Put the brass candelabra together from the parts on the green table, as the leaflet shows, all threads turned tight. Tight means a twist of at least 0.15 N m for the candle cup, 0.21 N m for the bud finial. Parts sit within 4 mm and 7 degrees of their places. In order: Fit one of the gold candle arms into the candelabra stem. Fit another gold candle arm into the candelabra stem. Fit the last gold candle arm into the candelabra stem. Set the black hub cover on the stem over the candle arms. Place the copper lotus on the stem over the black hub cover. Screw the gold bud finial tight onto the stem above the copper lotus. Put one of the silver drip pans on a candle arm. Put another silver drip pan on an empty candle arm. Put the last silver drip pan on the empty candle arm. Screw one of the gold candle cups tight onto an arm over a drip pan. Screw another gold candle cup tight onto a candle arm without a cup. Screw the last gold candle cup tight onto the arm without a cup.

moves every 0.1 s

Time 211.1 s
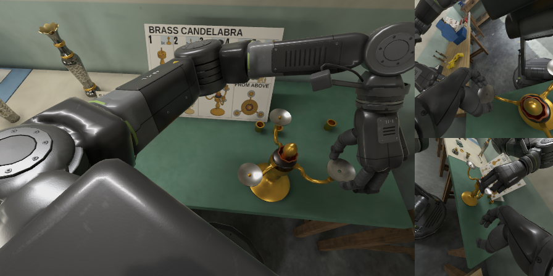C558 R602602263500600500432500573034t514523624i524571625m507571625r490540566l479539559e623550171 L565602288499600500485500599045t515484624i524425625m507423625r490457556l478459551e495576333 E535557

hold
hold
L499499500
hold
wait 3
L497498500
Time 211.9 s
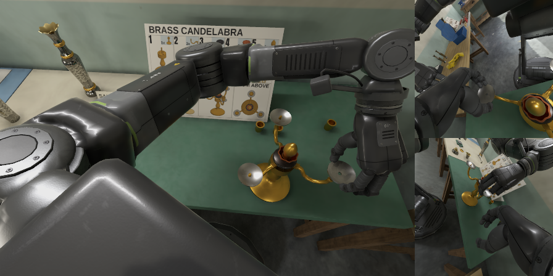C558 R602602263500600500432500573034t514523624i524571625m507571625r490540566l479539559e623550171 L566604287500600500485500599045t515484624i524425625m507423625r490457556l478459551e495576333 E535557

L496498500
hold
hold
hold
L499500499t504466490
L499501499
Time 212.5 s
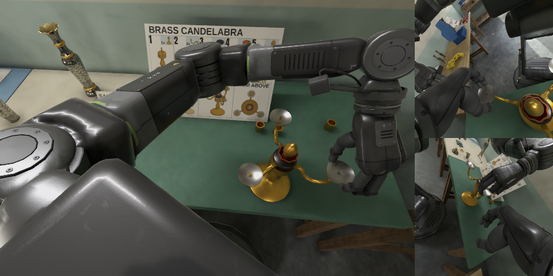C558 R602602263500600500432500573034t514523624i524571625m507571625r490540566l479539559e623550171 L565604287500600500485500599045t515484624i524424625m507423625r490457556l478459551e494577333 E535557

L498502499
L498503500
L498506500
L499507500
L499507500
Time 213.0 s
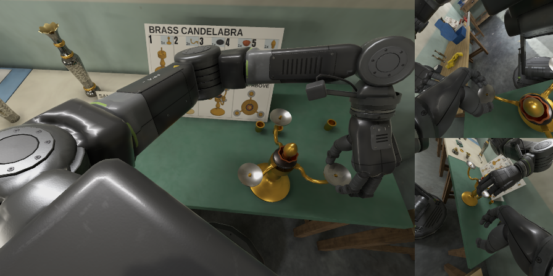C558 R602602263500600500432500573034t514523624i524571625m507571625r490540566l479539559e623550171 L565606287500600500485500599045t516484624i524424625m507423625r490457556l478459551e494578333 E535557

L499505500
L498503500
hold
hold
L499499499
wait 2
L499498500t502474494i498513497m499513496
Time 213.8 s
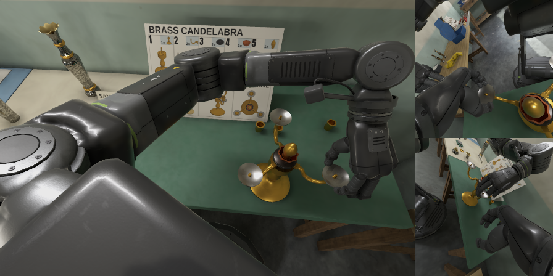C558 R602602263500600500432500573034t514523624i524571625m507571625r490540566l479539559e623550171 L565608287500600500485500599045t516484624i524424625m507423625r490457556l478459551e494579333 E535557

Lt501491499i499504499m500505499
Lt500501500i500499500m500499500
Lt500501500i500499500
Lt500501500i500498500m500498500
Lt500501500i500498500m500498500
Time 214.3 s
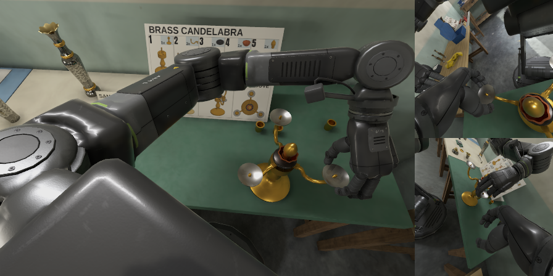C558 R602602263500600500432500573034t514523624i524571625m507571625r490540566l479539559e623550171 L565608287500600500485500599050t516487625i524422625m506421625r490457556l478459551e494579333 E535557

Lt500506500i500495500m500494500r500501501l500501501
Lt499507500i500493500m500492500r500502504l501502503
Lt499505500m500495500l501502505
Lt499501500m500499500r500501507
L498497500
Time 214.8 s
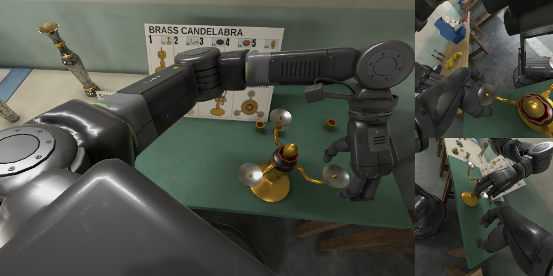C558 R602602263500600500432500573034t514523624i524571625m507571625r490540566l479539559e623550171 L565608287500600500485500599063t515493625i524415625m506414625r490459561l479461555e494579333 E535557

L498493500r500500504l500500502
L499488505500498499500t500494500i500506500m500505500r500500503l500500504
L499484512500494499500t500489500i500512500m500511500
L499482524500488500500t500489500m500511500
L499482537499482500500t500493499i500503500m500504499r500500499l501500500
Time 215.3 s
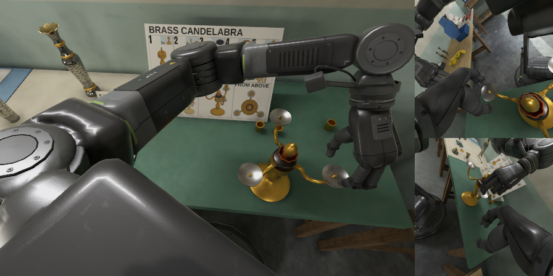C558 R602602263500600500432500573034t514523624i524571625m507571625r490540566l479539559e623550171 L565602292500600500478500597044t515483625i524425625m506424625r490460566l478461560e492576335 E535557

L500483550499477500500t500501500i500501500m500502500r500500499
L500485558500473500500t500500499i500501500m500501500
L500487561500471500500t501489498i499507499m500507499r500500499l500500499e474487514
L500488561500470500500t500498500i500501500m500501500r500500501l500500501
L499489560500470500500t500495500i500503500m500503500r500500501l500499500
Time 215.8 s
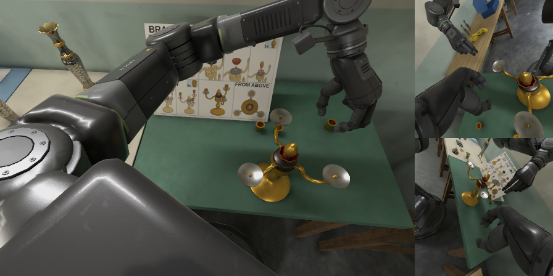C559 R602601263500600500432500573034t514523624i524571625m507571625r490540566l479539559e624550171 L566595318500600499438501578032t516476623i523429625m506429625r490460565l479461559e480571341 E535557

L498492557501470500500t499504501i500498500m500497500l500500501
L494502550501471500500m500498500
L489514540501471500500i500498500
L483529529500471500500
L477541519500471500500t500501500
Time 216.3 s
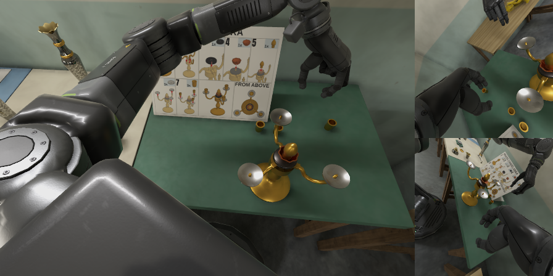C559 R602601263500600500432500573034t514523624i524571625m507571625r490540566l479539559e623550170 L562599341500600500408500539038t515479624i523427625m506427625r490460566l479461560e467572343 E535557

L474549512500471500500
L472554509501471500500e456521495
L472556509500470500500
L472555509500470500500
L473553508500472500500
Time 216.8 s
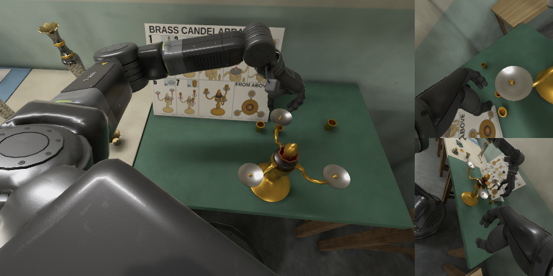C559 R602601263500600500432500573034t514523624i524571625m507571625r490540566l479539559e624550171 L550625346500600500400500490038t515480624i523427625m506427625r490460566l479461560e448583340 E535557

L476547507500475500500
L481536506500480499500
L487525504500486500500
L492514502501492500500
L497506501501496500500
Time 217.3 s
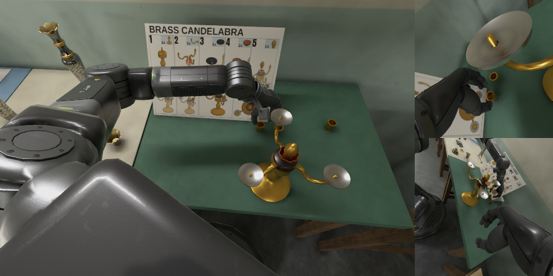C559 R602601263500600500432500573034t514523624i524571625m507571625r490540566l479539559e624550171 L542642349500600500408500461038t515480624i523427625m506427625r490460566l479461560e441591336 E535557

hold
hold
hold
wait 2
L499503500
L498507500
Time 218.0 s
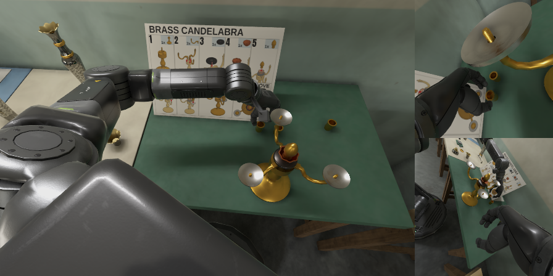C559 R602601263500600500432500573034t514523624i524571625m507571625r490540566l479539559e624550171 L542642349500600500408501460038t515480624i523427625m506427625r490460566l479461560e440591336 E535557

L498513500499500501500
L498515500t500498500i500502500m500502500
L499514500t500492500i500507500m500508500
L499511499t500488500i500511500m500511500
Lt500489500i500511500m500511500
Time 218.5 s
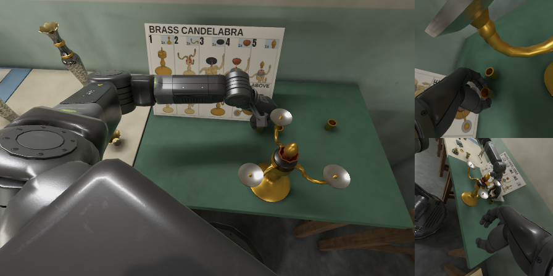C559 R602601263500600500432500573034t514523624i524571625m507571625r490540566l479539559e624550171 L541649349500600499408499460022t515472624i524434625m506435625r490460566l479461560e441594334 E535557

Lt500495500i500505500m500504500
Lt502490497i499503498m500502498r500500498l500500499
L499501500t503477491i498508496m499507495r500500497l501500497
Lt504470487i498513495m499512494
Li498515495r500500497l501499497
